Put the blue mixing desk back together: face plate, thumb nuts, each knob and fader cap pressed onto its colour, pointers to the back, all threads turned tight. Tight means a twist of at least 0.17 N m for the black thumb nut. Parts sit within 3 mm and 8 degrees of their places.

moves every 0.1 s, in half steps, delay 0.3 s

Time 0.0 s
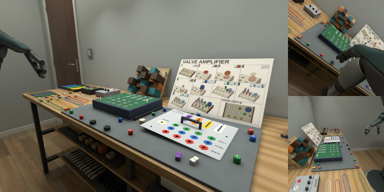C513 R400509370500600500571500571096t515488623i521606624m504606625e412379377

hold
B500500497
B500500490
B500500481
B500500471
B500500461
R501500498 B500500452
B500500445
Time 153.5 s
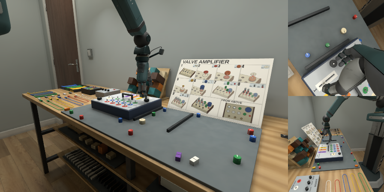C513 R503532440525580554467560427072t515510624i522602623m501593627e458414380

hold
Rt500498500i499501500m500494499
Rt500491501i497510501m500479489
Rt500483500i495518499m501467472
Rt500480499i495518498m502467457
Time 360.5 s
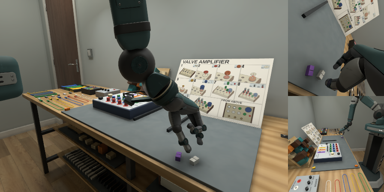C513 R530549336526592471579497562018t515524624i515570625m507544574e475414326

R503542499
R503546499
R502536501
R498522499
hold
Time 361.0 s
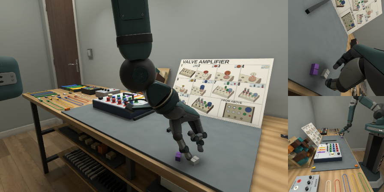C513 R531554335526592471579497562018t515524624i515570625m507544574e478418327

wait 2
Rt500504500i500495500
hold
Rt500504500i500495500
Rt500504500i500495500
Ri500495500
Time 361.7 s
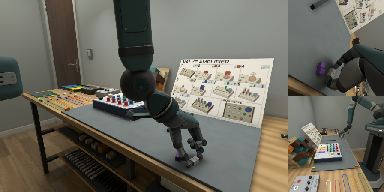C513 R530558335526592471579497562018t515524624i515570625m507544574e481422327

Rt500504500i500494500
Rt500503499i500496499m500500499
Rm500500497
R502500501502502501500
R503500499507508504500m500500497
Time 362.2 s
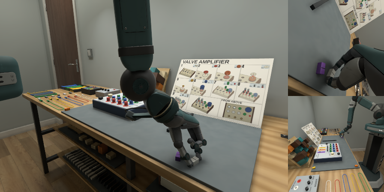C513 R531558335526592471579497562011t515528625i515564626m507544574e481422327

R503500499512516507500m500500497
R504500498521526512500
R503500495526536515500
R503502495529540514500
R502502497529540510500
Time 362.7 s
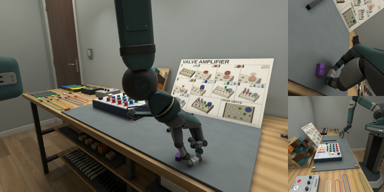C513 R531558335522594474582496556011t514527624i515563626m507544571e481422327

R500502496530540508500
R501502494528538507500t503503500m500500499
R500502496523532504500
R499502497518522501500
R499502497509512501500
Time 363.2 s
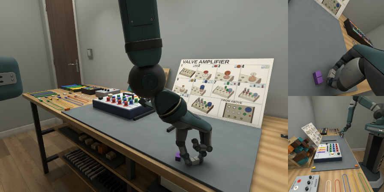C513 R531558335504600497598496519011t513528624i515563626m507544569e481421324

hold
hold
Ri500498499
Rt500501500i500499500
Rt500499500i500501500
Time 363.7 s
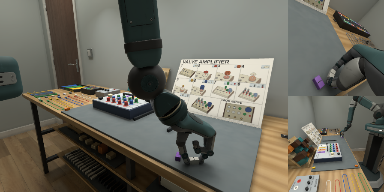C513 R531558335503600507600496505011t515528624i515563626m507544569e481421323

Rt500496500i500503500
Rt500495500i500504500
hold
Rt500495500
hold
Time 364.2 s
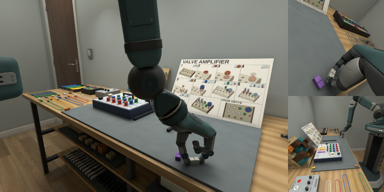C513 R531558335503600507600496505013t515527624i515565626m507544569e481421323

Rt500496501
R500502500498498499500t500496501
R499502502496494500500
R499502502
Rt499495501
hold
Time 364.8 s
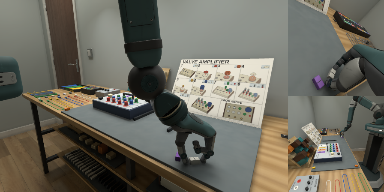C513 R531558335503600506600496507017t515524624i515568626m507544569e481421323

hold
Rt499504500i500494500m499499506
Rt500505500
Rt500505500i500493500
Rt500506500i501493500
Rt500502499i500497499
Rt500506498i501495498m500500499
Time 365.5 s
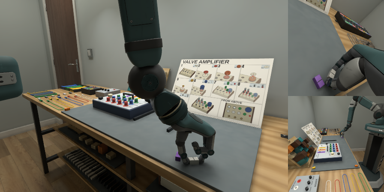C513 R531558335503600506600497508013t515525625i515564626m506543574e481421323

Rt500510497i501492497m500500497
hold
Rm500500497
Rt501509498m500500497
Rm500500497
Rm500500497
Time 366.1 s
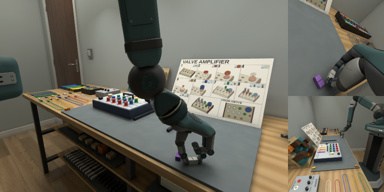C513 R531558335503600505600497508011t515526624i516560625m506544571e481421323

hold
Rm500500497
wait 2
Rm500500497
hold
R502492501
R501476503m500501498
R496464523500494500500
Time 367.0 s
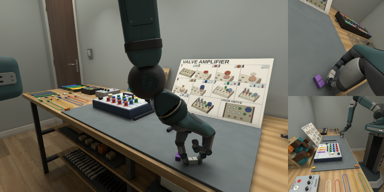C513 R531558335503600505600497508011t515526624i516560625m506544565e481421323

R489460554500486500500
R483466580500480500500
R478474601500476500500
R476480611500474500500
R474484615500474500500
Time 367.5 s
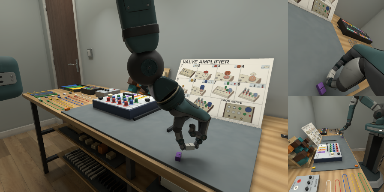C513 R529551342503600505599497514011t515526624i515561625m506545563e477416326

R473486617500474500500
R472486618502474501500
R474486619503476499500
R472486618503476499500
R472486618500476500500
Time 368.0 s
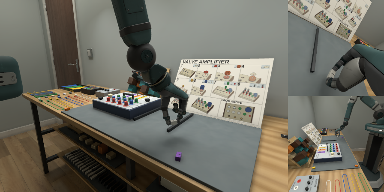C513 R523546374501600506592497540011t515526624i515561625m506545563e468412342

R471486617500476500500
R471486617502478501500
R473486617502480501500
R473486617502480501500
R472488616503480499500
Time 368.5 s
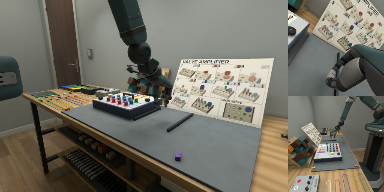C513 R516542402500600506582497557011t515526624i515561625m506545563e463413352

R472486616503482499500
R472486616500482500500
R473492609500484500500
R474500603502486501500
R480510581503490499500
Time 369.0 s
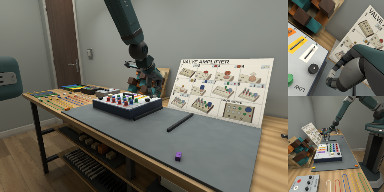C513 R510539433499600506570497571011t515526624i515561625m506545563e457418364

R488520548503494499500
R492520521
R498510508
hold
hold
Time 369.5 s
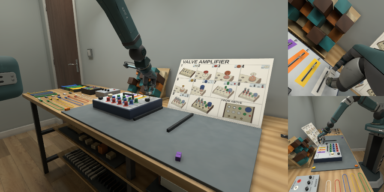C513 R505541453498600506563496578011t515526624i515561625m506545563e454428374

hold
R500502500
R502506501
R502508501
R502510501
R500510500
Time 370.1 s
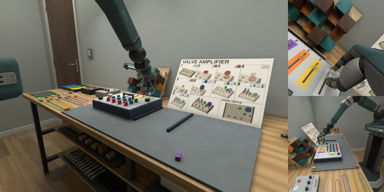C513 R505542454498600507563496577011t515526624i515561625m506545563e455429375

R500510500
hold
hold
hold
Rt501505499i501496499
